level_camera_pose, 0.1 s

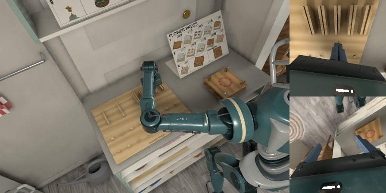R 643 658 696, 0 100 0, -99 0 -15, 110. L -62 892 717, 0 100 1, 96 0 27, 2. Base. Camera 980, -10 79 61, 99 12 0
R661665424500600500401500485110 L485723429500600501596500527002 B500500500

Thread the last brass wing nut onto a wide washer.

L500723428500600501591499542000
